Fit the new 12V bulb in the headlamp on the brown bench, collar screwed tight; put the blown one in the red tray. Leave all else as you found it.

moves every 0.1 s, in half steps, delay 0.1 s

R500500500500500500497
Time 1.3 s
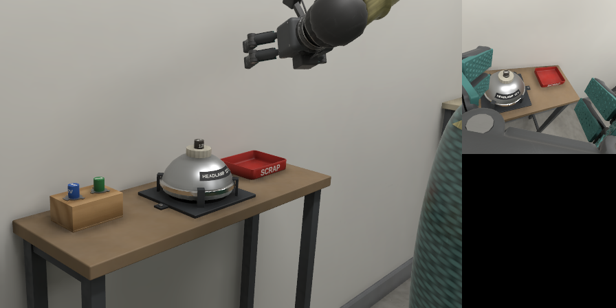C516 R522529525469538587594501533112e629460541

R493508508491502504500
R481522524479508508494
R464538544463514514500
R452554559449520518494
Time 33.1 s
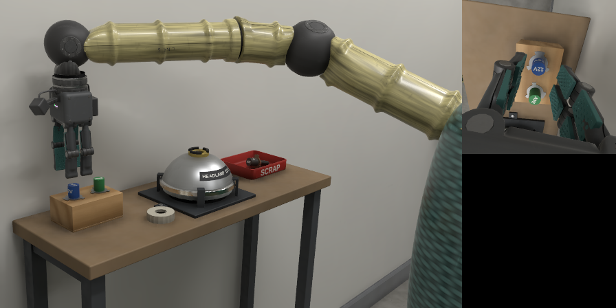C516 R426585517500600500439500579044e542527551

R500502500
R500518500
R501536498
R501544498
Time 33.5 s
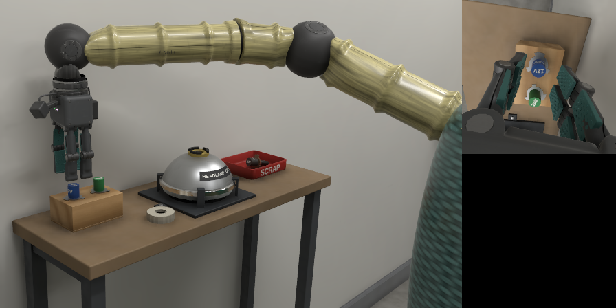C516 R426589517500600500439500579044e542529551

R500540500
R500530500
R500520500
R500512500
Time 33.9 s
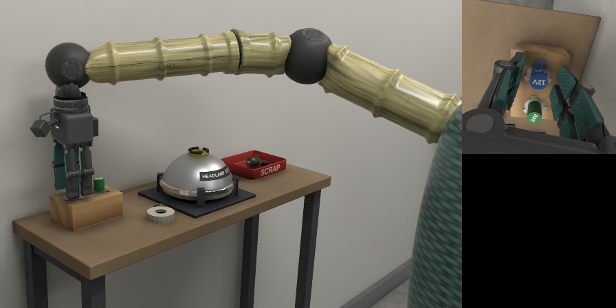C516 R426596517500600500439500579044e541532553

hold
hold
R501498498500500500468
hold
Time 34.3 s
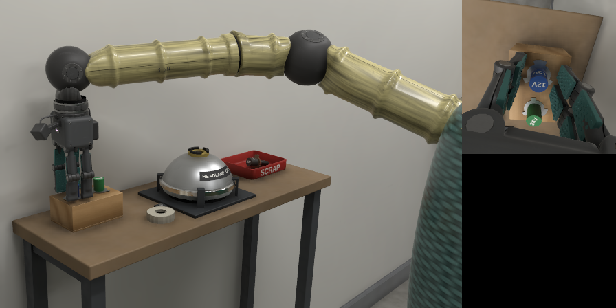C516 R426597517500600500439500579040e541532553

hold
hold
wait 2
R500486500500498500500
R500470500500496500500
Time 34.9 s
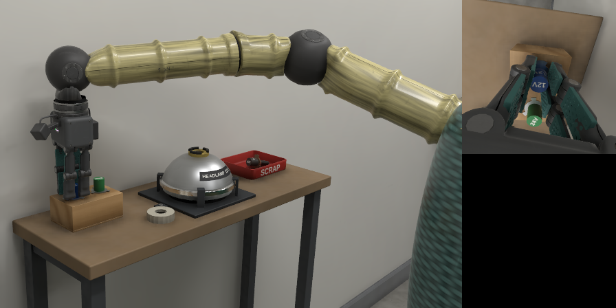C516 R426596517500600500439500579019e541532553

R500454500501484498500
R500440500501470498500
R502426501500462500500
R509418505500456500500
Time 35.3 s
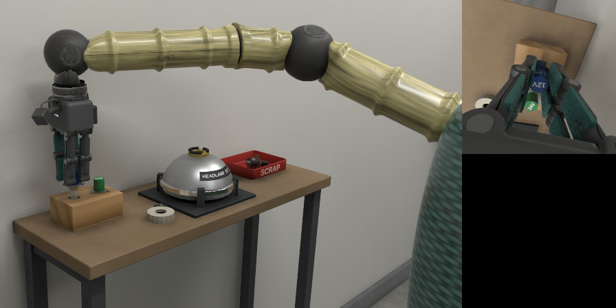C516 R426585517500600500427500568019e542527551

R531426522500448500500
R553440540501444498500
R574454559501446498500
R585466566499446498500
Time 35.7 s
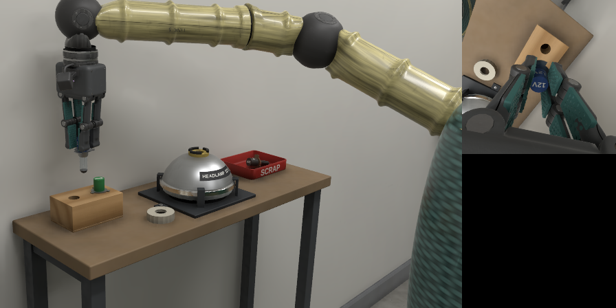C516 R434570523500600500406499534019e551521561

R590474570499446498500
R592478570501448498500
R593484569501448498500
R594490571499448496500
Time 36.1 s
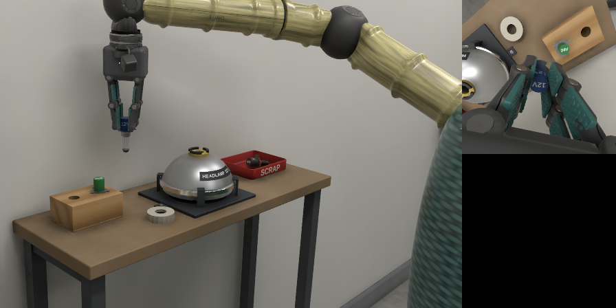C516 R454564538499600500400499494019e570519580

R591500572499448496500
R590508570499450498500
R587514565501454498500
R577516558501460498500
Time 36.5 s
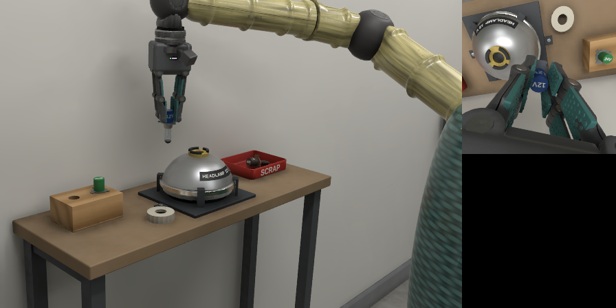C516 R474564554499600500410499456019e589523595

R556514543499470498500
R536512527499482498500
R517506513501492498500
hold
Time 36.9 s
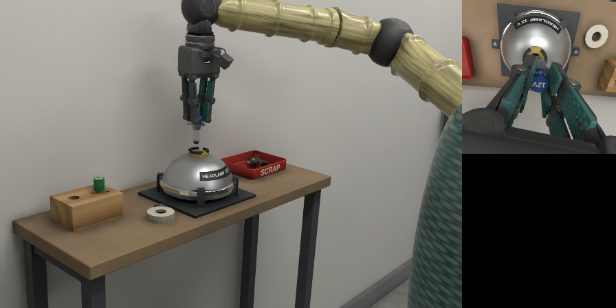C516 R485567562499600499420499440019e598526601

hold
hold
R502518499
R502538499
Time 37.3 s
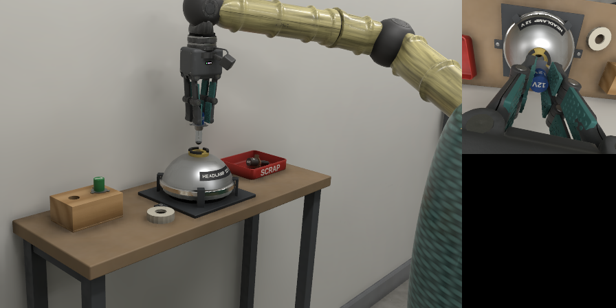C516 R485567563500600500420500439019e598527601

R500548500
R500546500
R501540498
R499530498
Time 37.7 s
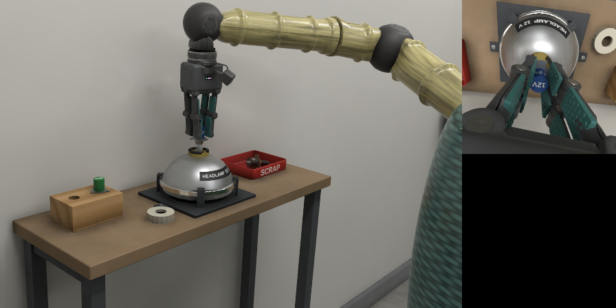C516 R485578563500600500420500439019e599531603

R500518500
R500510500
R501506498
R501506498
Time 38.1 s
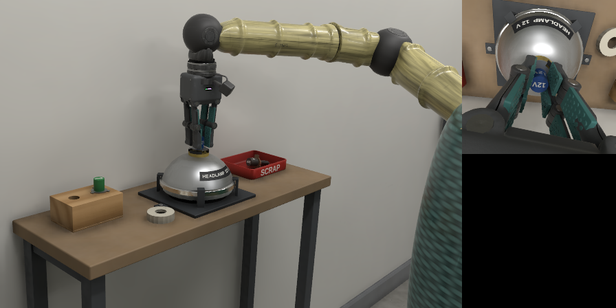C516 R485581563500600500420500439019e598532603

hold
hold
hold
R498500499
hold
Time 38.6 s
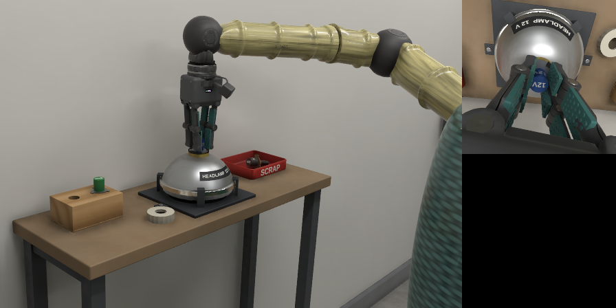C516 R485582563500600500420500439019e598532603

R499500498
hold
hold
R498502499
R498504499
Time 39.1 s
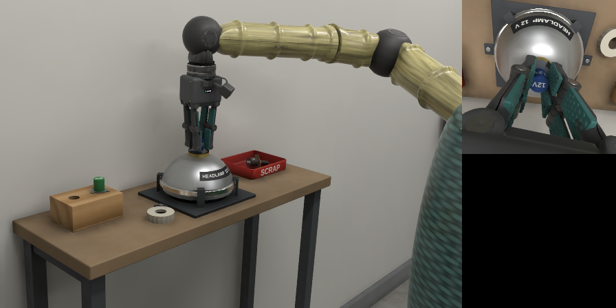C516 R485582563500600500420500439019e598532603

R498504499
R498502499500500500523
hold
hold
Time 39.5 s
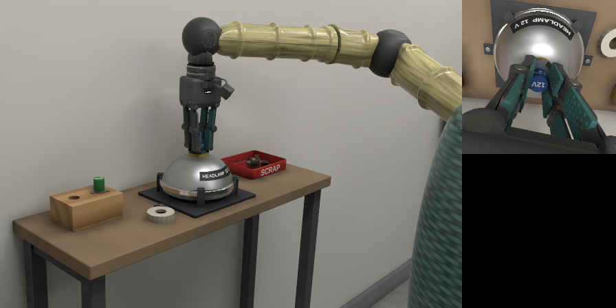C516 R485583563500600500420500439039e598533603

hold
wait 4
R502498499
hold
hold
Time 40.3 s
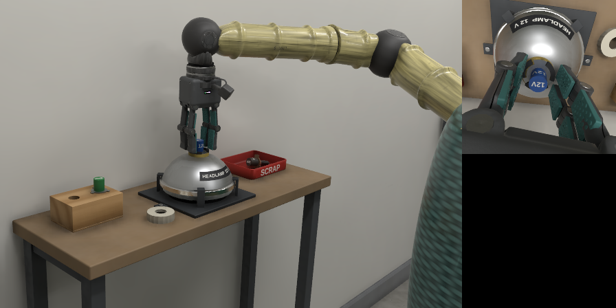C516 R485583563500600500420500439042e598533604

hold
R500474500e499496498
R497450495500502500504
R487450471500522500500
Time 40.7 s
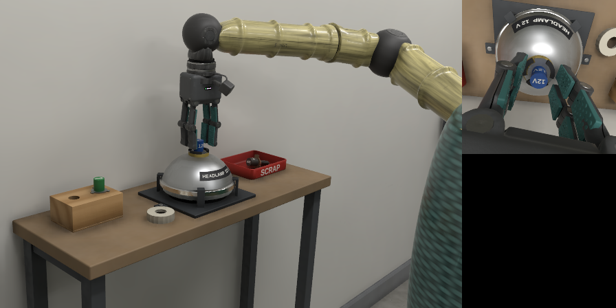C516 R485577562500600500420500440042e598531603

R475464449500544500510
R465484434502558501500
R464500425500566500505
R464510425499568502500
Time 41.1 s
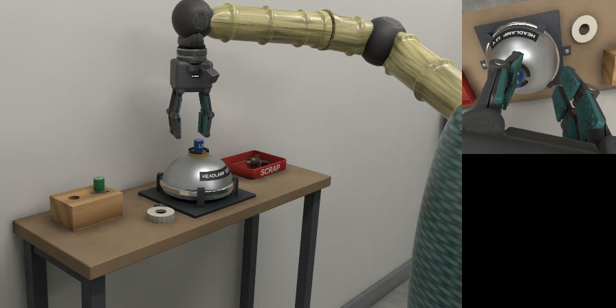C516 R478573549500600500403500477057e589524595

R464518425499568502510
R465548427499562502500
R467576434499554502507
R475594451500540500500
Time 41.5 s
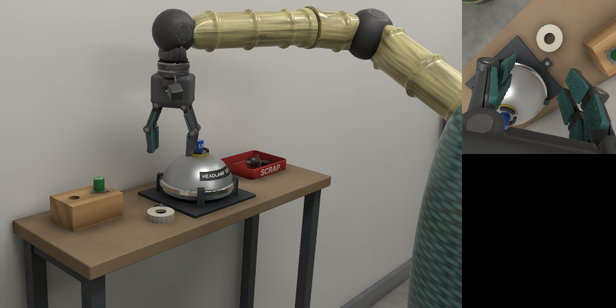C516 R471583533500600500403500524075e578522587

R483594466500524500503
R490576478499514502500
R495550488499508502500
R498524493
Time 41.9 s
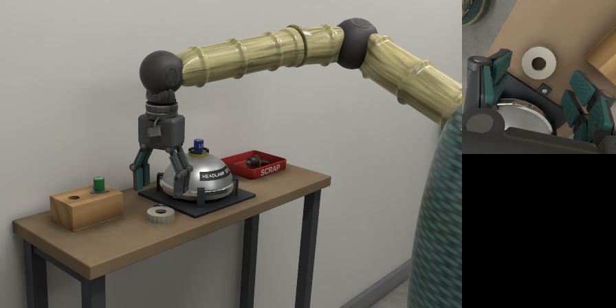C516 R468600527500600500407500537078e572527586

hold
hold
hold
R502516499
R502534499
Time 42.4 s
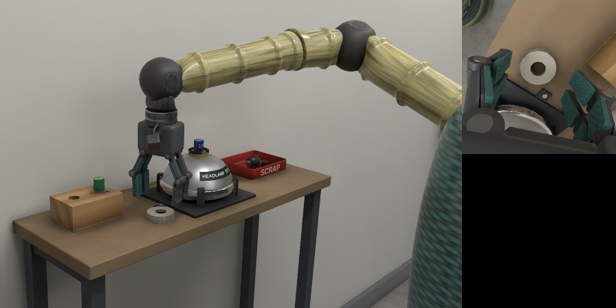C516 R468601527500600500407500537078e572528586

R500540500
R500536500
R501528498
R500518500
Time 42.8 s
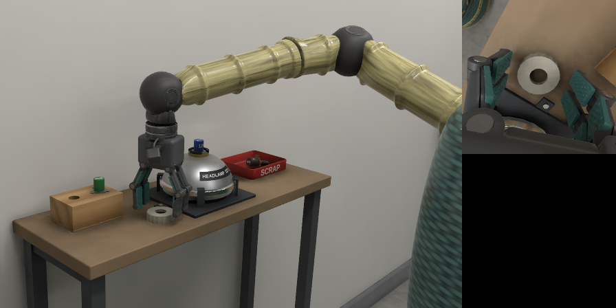C516 R468609527500600500407500537078e571532586

R500508500
hold
R501500498500500500470
hold
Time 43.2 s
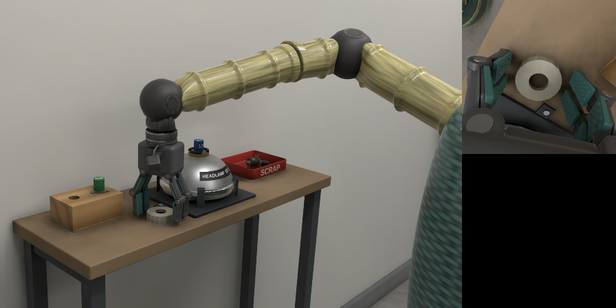C516 R468611527500600500407500537078e570532587

hold
hold
hold
hold
R500478500500500500504
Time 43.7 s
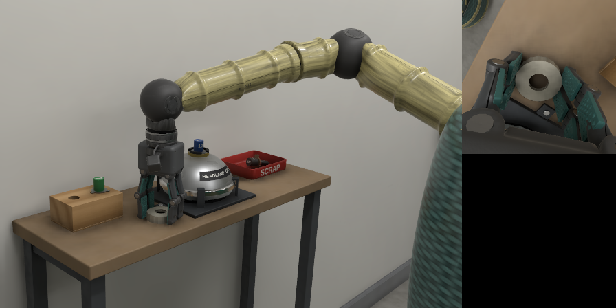C516 R468611527500600500407500537054e570532587

R502452501e508484500
R503422503500492500500
R504404507500480500500
R506394514500464500500
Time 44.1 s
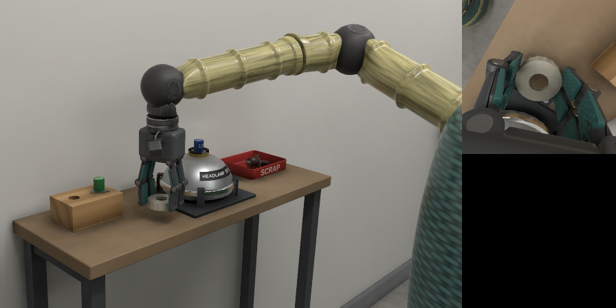C516 R468599527500600500405500533054e573527586

R510394522501450498500
R513406529501442498500
R516426532501440498500
R520454539501438498500
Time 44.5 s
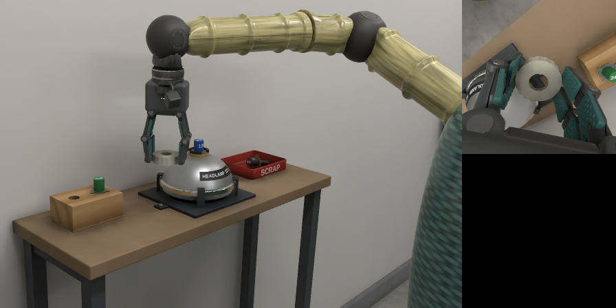C516 R471577533500600500400500494054e579522588

R523478544501438498500
R522494546501436498500
R522500546501436498500
R524500547501438498500e527530529
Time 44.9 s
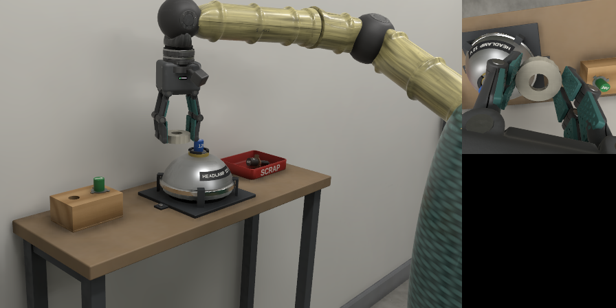C516 R476572543500600500415500448054e585525594

R523498548500438500500
R523500548500438500500
R522498546501438498500
R523500544501440498500
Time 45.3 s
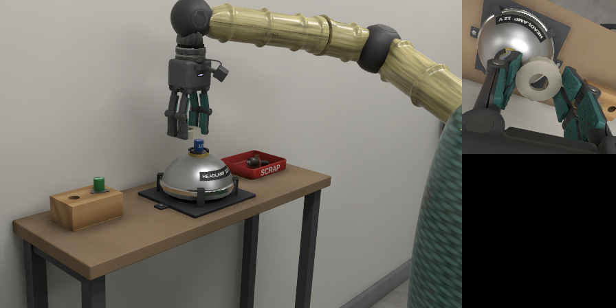C516 R481572553500600500448499415054e592531600

R522504540501444498500
R518512532500456500500
R510520522500470500500
R504528509502484499500
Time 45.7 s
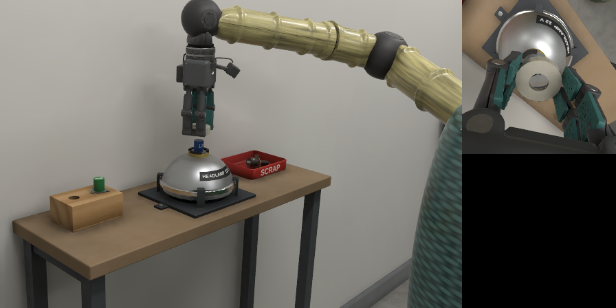C516 R485574562500600499483499401054e597536604

R501530502
R500518500500500500500
hold
hold
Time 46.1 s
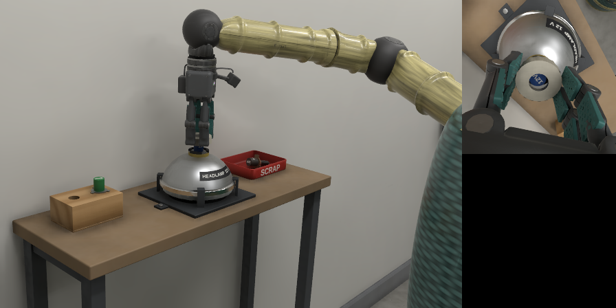C516 R486579563500600500488500401054e597537604

hold
hold
R500504500
R500508500
R500510500
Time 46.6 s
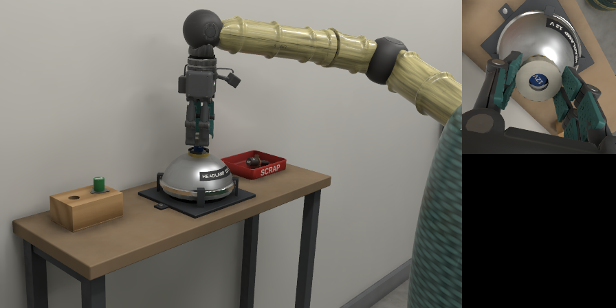C516 R486579563500600500488500401054e597538605

R500510500
R500510500
R501510498
R501510498
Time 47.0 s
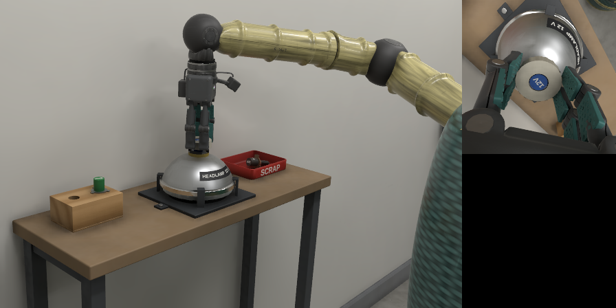C516 R486582563500600500487500401054e597539605

R500510500
R500510500
R501508498
R501504498
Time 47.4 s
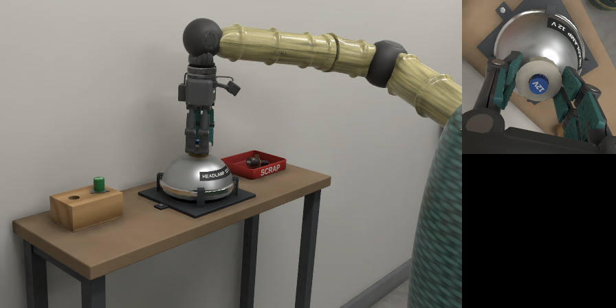C516 R486584563500600500487500401054e597540605

hold
R500500500
hold
R500500500500502500500
R501500498500512500500e499506502
R501500498500528500500
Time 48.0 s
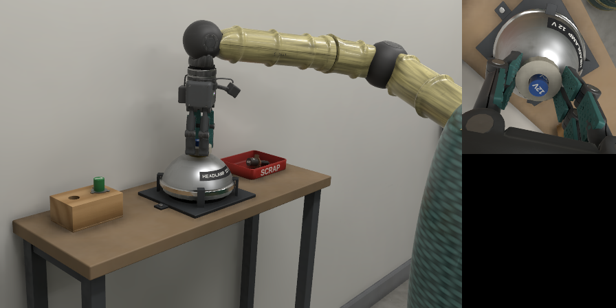C516 R486584563500600500486500401054e597540605

R501500498500548500500
R501498498499566502500
R501498498500584500500
R500498500500594500500
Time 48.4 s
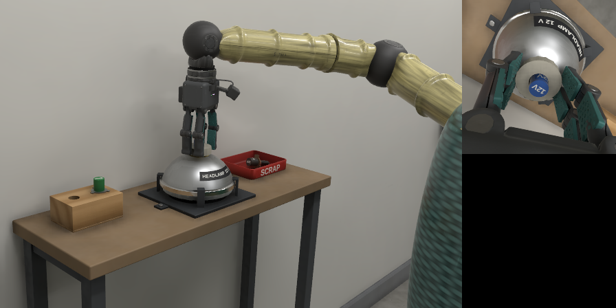C516 R485585563500600500447500415054e598537605

R502498501501598502500
R502498501501600502500e506480495
R502498501499600502500
R502498501499600502500
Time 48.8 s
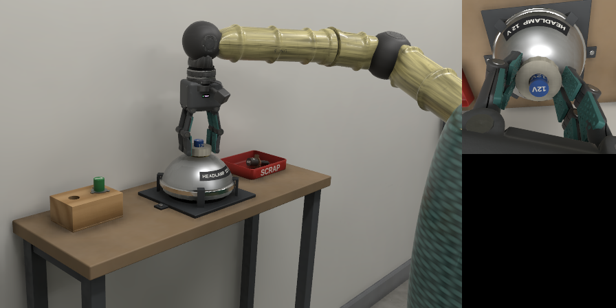C516 R485585562500600500403500474054e598533603

R504498501501600502500
R504498501501600502500
R504498501501600502500e510476495
R506498502501600502500
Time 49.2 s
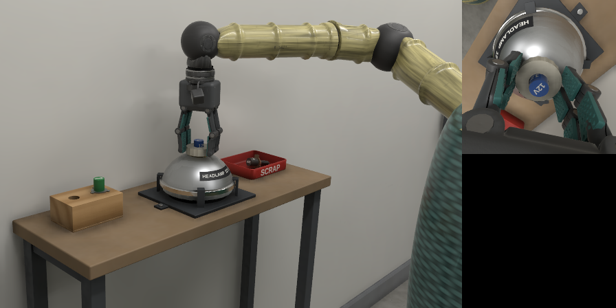C516 R485585562501600499412501548054e599527601

R506498502501600502500
R506498502503600503500
R506498500504600501500
R508498500504600501500e506468487
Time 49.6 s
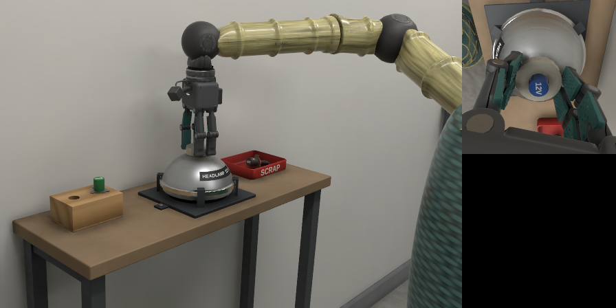C516 R485585563500600498470501595054e600521599

R508498500504600499500e506470487
R508498500502600499500e503466484
R506498500502600499500
R507498498502600499500
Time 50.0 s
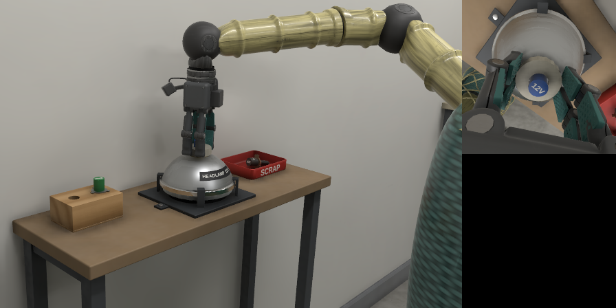C516 R485585563499600499545501589054e601514596

R507498498501600498500
R507498498501598498500
R507498498501598498500
R507498498500600500500
